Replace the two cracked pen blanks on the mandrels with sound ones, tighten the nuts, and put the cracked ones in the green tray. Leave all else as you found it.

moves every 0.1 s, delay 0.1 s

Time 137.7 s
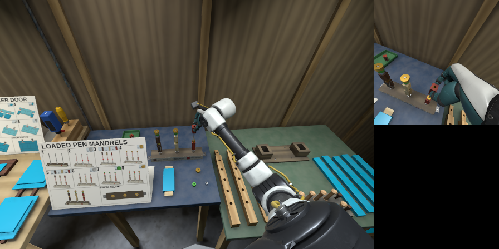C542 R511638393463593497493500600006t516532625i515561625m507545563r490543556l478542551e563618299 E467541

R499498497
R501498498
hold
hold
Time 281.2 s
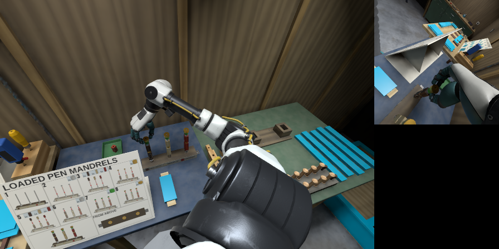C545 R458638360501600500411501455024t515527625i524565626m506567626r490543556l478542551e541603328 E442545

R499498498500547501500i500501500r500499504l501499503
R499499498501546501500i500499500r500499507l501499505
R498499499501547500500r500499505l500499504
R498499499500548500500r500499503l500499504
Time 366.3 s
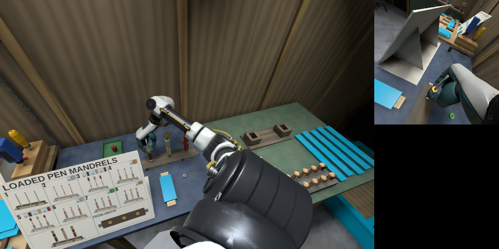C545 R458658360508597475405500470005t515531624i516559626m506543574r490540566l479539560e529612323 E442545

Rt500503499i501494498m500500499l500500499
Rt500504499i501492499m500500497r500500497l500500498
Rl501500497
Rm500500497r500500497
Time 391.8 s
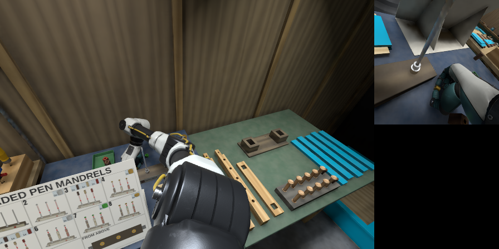C541 R442679366509599494445500416005t517531606i518558608m507544574r490540566l479539560e495607332 E421540

Rl501500497
Rt500503499i500496499m500500497r500500497
Rm500500497r500500497l501501497
Rm500500497r500500497
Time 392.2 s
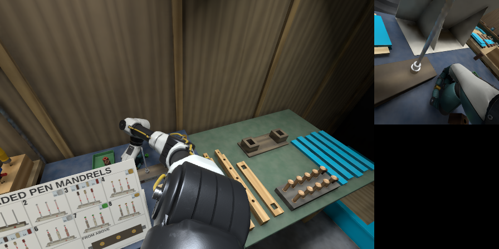C541 R443679366509599494445500416003t518533606i518558607m507544571r490540563l479539557e495607332 E421540

Rm500500497r500500497l500500498
Rm500500497r500501498l500501498
hold
R500497499m500500497r499501498
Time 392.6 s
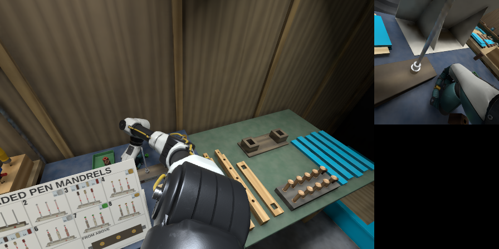C541 R443679366509599494445500416003t518533606i518558608m507544567r491540559l479540554e495607332 E421540

R500494498
R501491498
R501489498
R501488499
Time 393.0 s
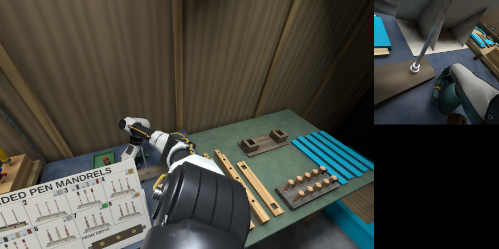C541 R442678366509599494445500416003t518533606i518558608m507544564r490541558l479541553e496606333 E421540

R501488499
R501488498
R501489498
R501489499
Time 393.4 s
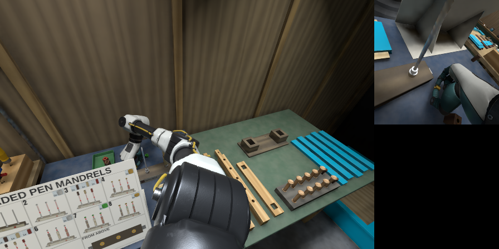C541 R443674366509599494445500416003t518533606i518558608m507544564r490541558l479541553e500604334 E421540

R500492498
hold
hold
hold
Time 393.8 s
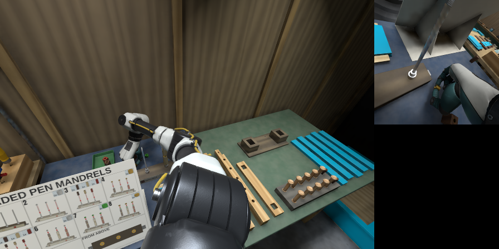C541 R442672366509599494445500416003t518533606i518558608m507544564r490541558l479541553e501604335 E421540

R495491501500503500500
R489484503500508500500
R481480506500513499500
R477483507500517499500
R477486508500519500500
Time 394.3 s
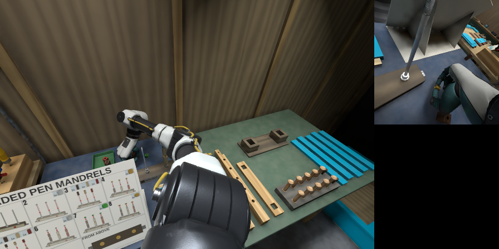C541 R439668368509599493438500422003t518533606i518558608m507544564r490541558l479541553e500602336 E421540

R481488509502520500500
R488490509504519500500
R494492508505519500500
R497493508505519500500
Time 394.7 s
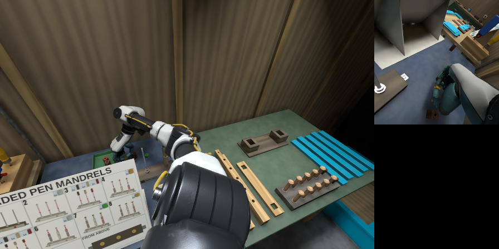C541 R430663372507600493418502443003t518533606i518558608m507544564r490541558l479541553e502600337 E421540

R498493507506519500500
R500493507506519500500
R501494507507519500500t499501499i501495497m500501500r500501499l500500499
R502494507507519500500
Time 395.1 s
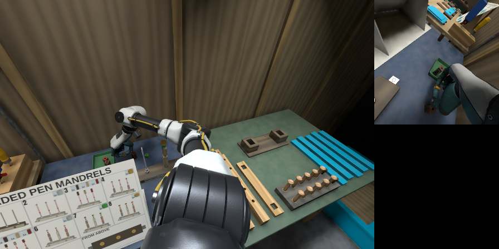C541 R429661376507600499407506464003t518533606i518558608m507544564r490541558l479541553e509598339 E421540

R502495507507518500500
R503495507507518500500
R503496507507518500500
R504496507507519500500
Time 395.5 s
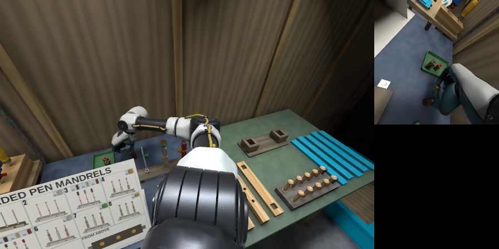C541 R430660379508599506401509489003t517533606i518558608m507545564r490542557l478541552e517592341 E421540

R504496507507519500500
R505496506507518500500
R505496507508518499500
R505496507508518499500
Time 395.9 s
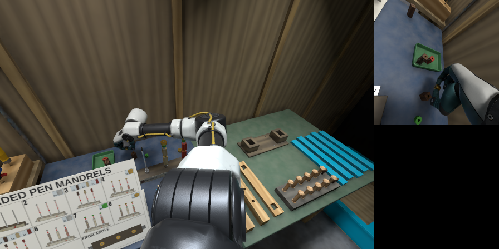C541 R432659383511599513402509515003t517533606i518558608m507545564r490542557l478541552e522590341 E421540

R506498506508518499500
R507498506508518498500
R508498507508519498500
R509498507508518498500
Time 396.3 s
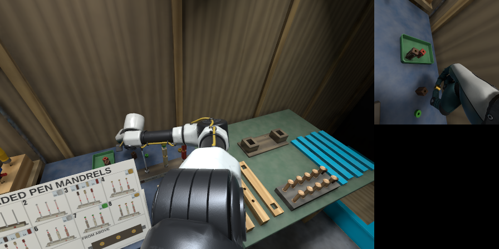C541 R435658387518596521410507543003t517533606i518558608m507545564r490542557l478541552e523597338 E421540

R510500507508518497500
R511501507509517495500
R512502507509517495500
R515503506509517494500
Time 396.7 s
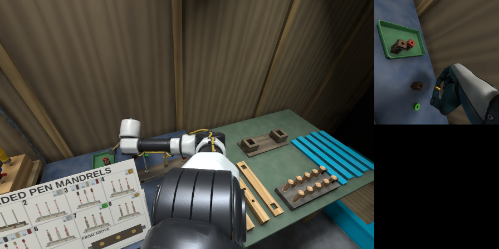C541 R439658390526593525421505562003t517533606i518558608m507545564r490542557l478541552e521604333 E421540

R517505506509517493500
R520507506509516492500
R522508505508515491500
R525510504508514489500
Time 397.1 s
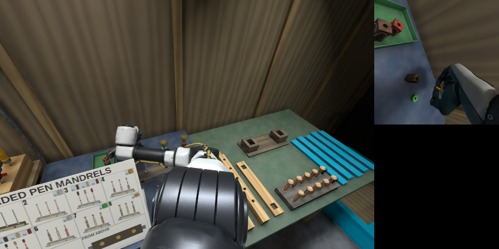C540 R446660393540587528438503578003t517533606i518558608m507545564r490542557l478541552e516613327 E421540

R526511504508514488500
R527514504508514488500
R527517505508513489500
R520520503506509491500
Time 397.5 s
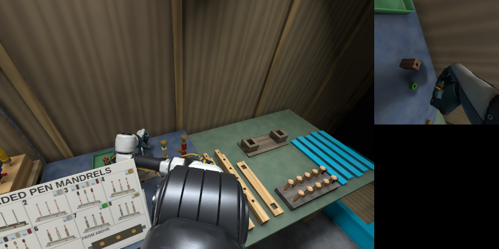C540 R458666395560575527457502590003t517533606i518558608m507545564r490542557l478541552e509621320 E421540

R513521502504506494500
R506519500
R502516499501501499500
R500509499501500500500
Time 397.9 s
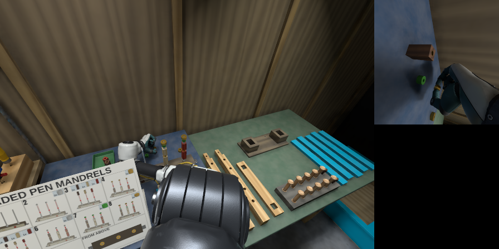C540 R464673396567570525464501593003t517533606i518558608m507545564r490542557l478541552e505624316 E421540

hold
hold
hold
R500499499
R500501499
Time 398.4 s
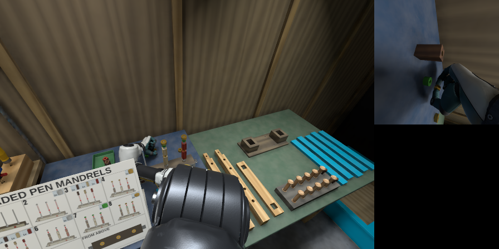C540 R464676396567570526464500593003t517533606i518558608m507545564r490542557l478541552e504625315 E421540

R500503499
R500502499
R500500499
R500499499
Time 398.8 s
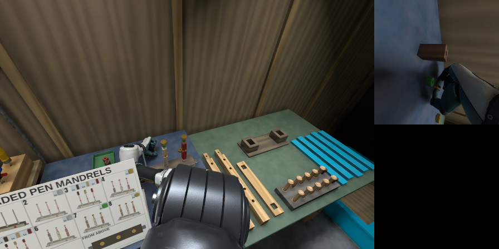C540 R464678396567570526464500593003t517533606i518558608m507545564r490542557l478541552e504625315 E421540

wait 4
Ri500497499
Rt500501500i500499500
Rt500499500i500501500
Rt500496500i500503499
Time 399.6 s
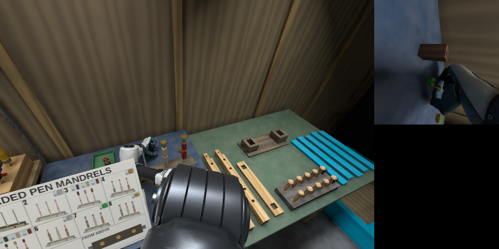C540 R464678396567570526464500593004t517533606i518559608m507545564r490542557l478541552e504625315 E421540

Rt500494501i500505499
Rt500491501i499509499m500499504r500498503l501498502
Rt500496500i499507500m500499507r500499506l500498505
Rm500499507l500499505
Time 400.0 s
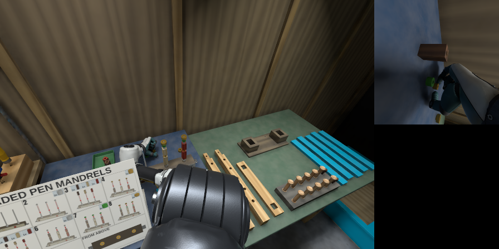C540 R464678396567570526464500593013t517526607i518565607m507545565r490541558l479540552e504625315 E421540

Rm499500505r500499503
Rm499500503r500500502l501500502
Rt500501500m500500502r500500502
Rr500500502l500500502
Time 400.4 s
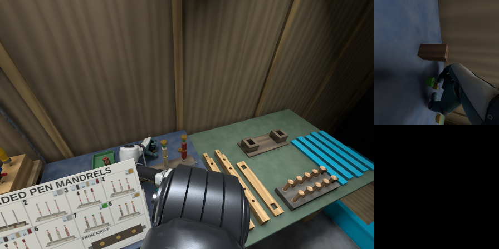C540 R464678396567570526464500593015t517526607i517569607m506543574r490540565l478539559e504625315 E421540

Ri500499500r500500502
Rl500500501
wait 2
R500489499
R499480499
R497472498499498501500
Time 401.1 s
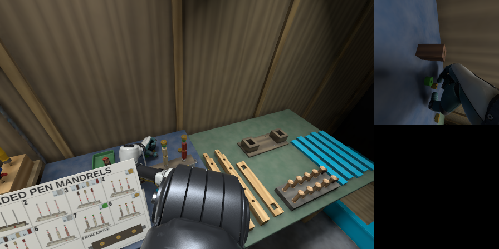C540 R463674396567570526464500593015t517526607i517568607m506543574r490540566l478539559e505624316 E421540

R494470497498496502500
R487472495496492506500
R480477493494488508500
R476479492493485510500
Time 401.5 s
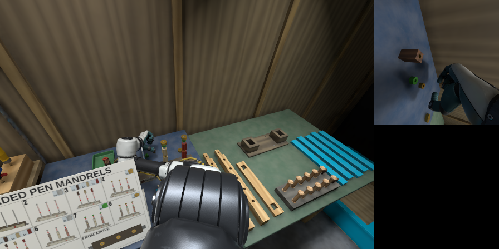C540 R460665395561574528457501590015t517526607i517568607m506543574r490540566l478539559e510621319 E421540

R475481492492485510500
R475482491492484510500
R476483490492484510500
R476484489492484509500
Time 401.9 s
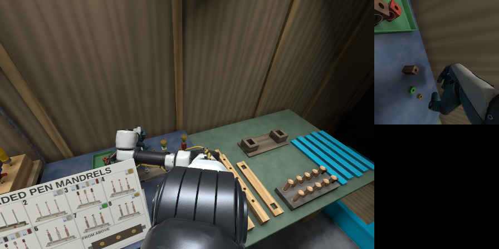C540 R449659392544584532438503579015t517526607i517568607m506543574r490540566l478539559e517614326 E421540

R476485488492484509500
R476487486492483508500
R478489484492483507500
R478490482492482506500
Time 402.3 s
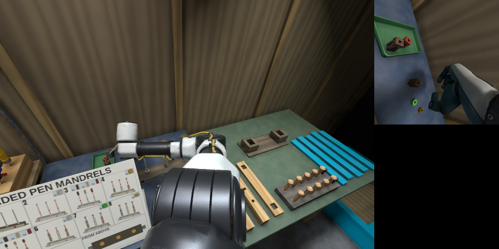C541 R439654387527591530422502562015t517526607i517568607m506543574r490540566l478539559e522604333 E421540

R478491481492482505500
R479493480492482504500
R479494480492482504500
R480494479493482503500
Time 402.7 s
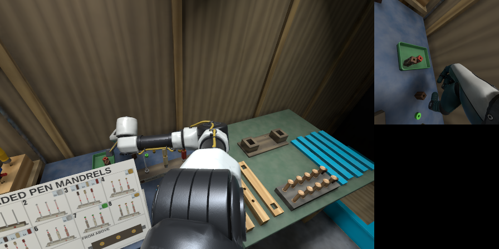C541 R430652380514596525409503541015t517526607i517568607m506543574r490540566l478539559e523596338 E421540

R480494478493481503500
R481493476493481502500
R482491476493481502500
R484489475493481501500
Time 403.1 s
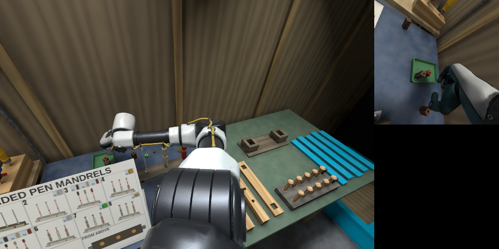C541 R422650371505598518401502516015t517526607i517568607m506543574r490540566l478539559e521594339 E421540

R485488474493481501500
R486486473493481501500
R488485472493481500500
R489483471493481499500
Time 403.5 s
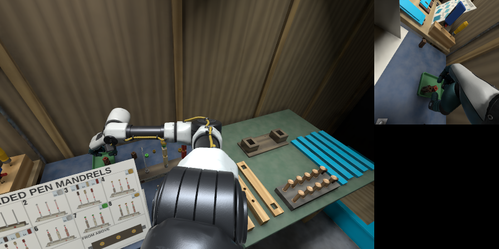C541 R416646361500600510401501490015t517526607i517568607m506543574r490540566l478539559e518594340 E421540

R490482471494482499500
R492482473494483499500
R494484477495485499500
R496489485497491500500
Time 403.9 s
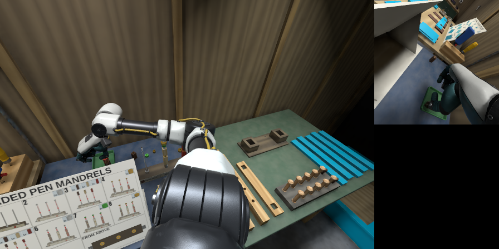C540 R412639350500600502406501466015t517526607i517568607m506543574r490540566l478539559e512596340 E421540

hold
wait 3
R500499499
R500500499
hold
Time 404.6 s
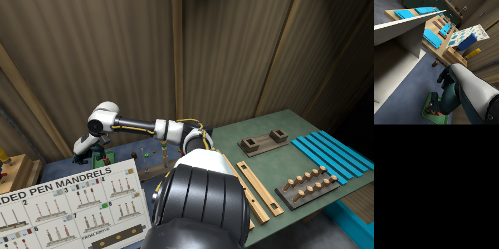C541 R412638348500600500408500461015t517526607i517568607m506543574r490540566l478539559e510597339 E421540

hold
hold
R500496499
R500489499e499492499
R500480499e498484498
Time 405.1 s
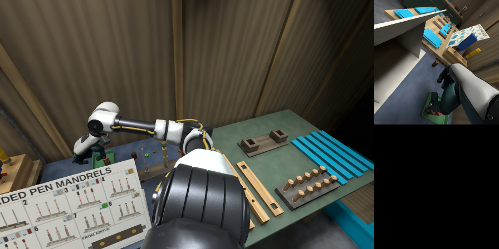C541 R412638348500600500408500461015t517526607i517568607m506543574r490540566l478539559e510597339 E421540

R500472499e498477498
R500473499e499477498
R500475499e499478498
R500482499e499483498
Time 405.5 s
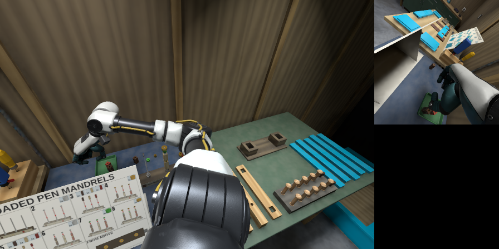C540 R410637348500600500408500461015t517526607i517568607m506543574r490540566l478539559e508599339 E421540

hold
hold
hold
R500497499
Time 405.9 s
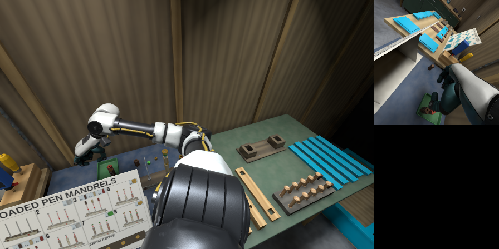C540 R410639348500600500408500461015t517526607i517568607m506543574r490540566l478539559e508599338 E421540

hold
hold
B502501504
B508504516
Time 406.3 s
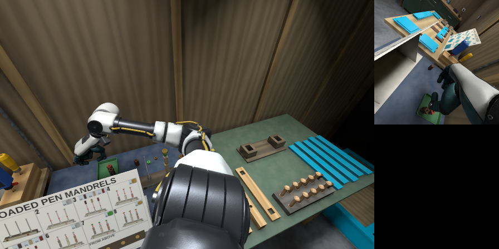C540 R410638348500600500408500461015t517526607i517568607m506543574r490540566l478539559e508598339 E421540

B517508532
B526512548
B533516561
B537519569
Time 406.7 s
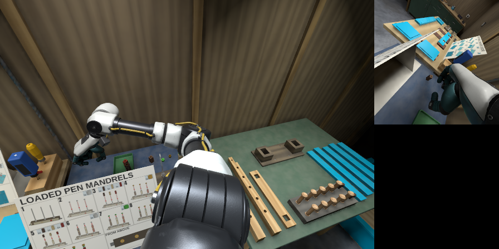C540 R408638348499600500408499461015t517526607i517568607m506543574r490540566l478539559e509599338 E421540

B538520572
B537519570
B534517564
B528514554
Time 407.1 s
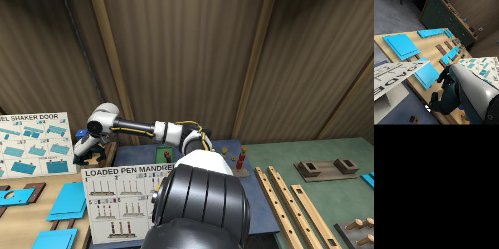C540 R410638348500600500408500461015t517526607i517568607m506543574r490540566l478539559e514599339 E421540

B520510540
B512506523
hold
hold
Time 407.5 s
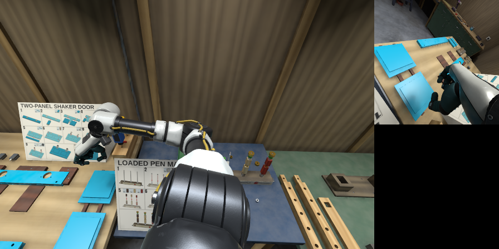C540 R411638348500600500408500461015t517526607i517568607m506544574r490540566l478539559e511597340 E422540

hold
hold
hold
hold
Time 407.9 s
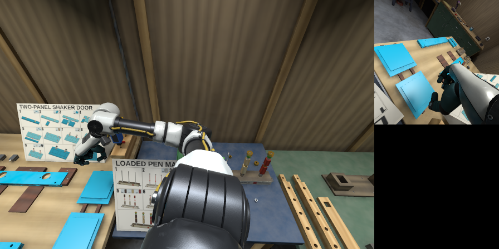C540 R410638348500600500408500461015t517526607i517568607m506544574r490540566l478539559e507598339 E421540

hold
hold
hold
Ri500501501
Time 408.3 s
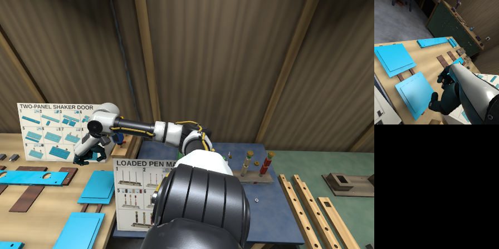C540 R410638348500600500408500461015t517526607i517568607m506544574r490540566l478539559e508599339 E421540

Rt500497504i499504506
Rt501488513i498515515
Rt501474517i498528516
Rt499468511i499530508
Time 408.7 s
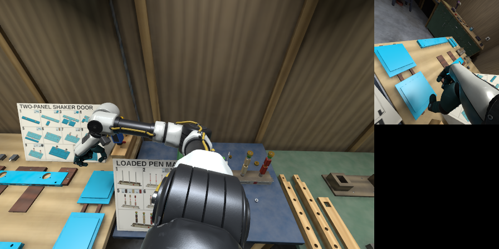C540 R410638348500600500408500461029t518518616i515580620m506544574r490540566l478539559e508598339 E421540

Rt498475503i500519500
Rt497487498
Rt498496499
Ri500503499
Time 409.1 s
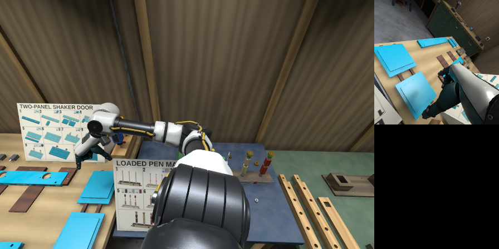C540 R410638348500600500408500461069t516488623i515602625m506544574r490540566l478539559e508598339 E421540

hold
hold
R506505499498503500500t500505501i500494501
R513514500495506499500t500511501i500488501
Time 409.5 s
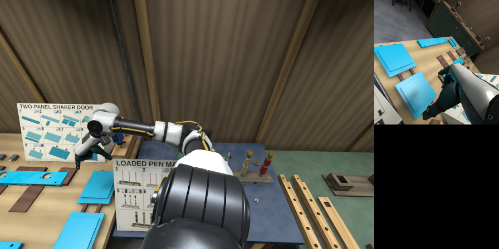C540 R410639348499600499407499462069t515489623i515603625m506544574r490540566l478539559e509598339 E421540

R523525503492510498500t500515501i500488501
R529530506490512499500t500513500i500492499
R533533512490513499500t500512500i500491499
R534532518491513498500t500513500i500489500
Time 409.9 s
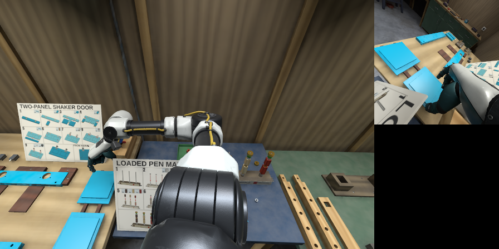C540 R419649349500599489403497474047t515505624i515589625m506544574r490540566l478539559e517590342 E421540

R534531524493511498500t500513500i500488500
R533528528495509499500t500511500i500489500
R533525531496508499500t500502500i500496500
R533524533497507498500t500501500i500496500
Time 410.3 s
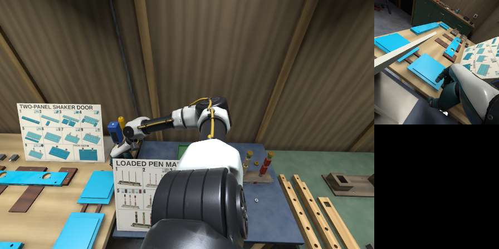C540 R433661359500598479401497489025t515519624i515575625m506544574r490540566l478539559e522578345 E421540

R532523533497507498500t500498500i500499500
R530522530497506498500t501505499i501493499m500500499r500500499l500500499
R525517525498505499500t500503500i500499500m500500501r500500501l501500500
R519513518498504499500t500505499i500495499m499500500r500500499
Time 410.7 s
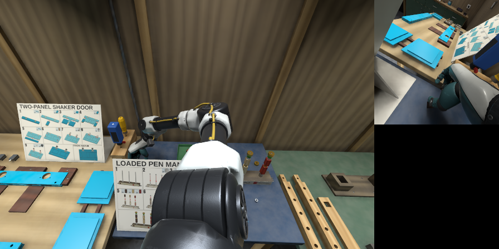C540 R445671372500597475400499498021t515521624i515571625m507543573r490540565l478539559e523582344 E421540

R510506509t500500501i500502500m500500501r500500501
Rt500499500
R500498499
hold
hold
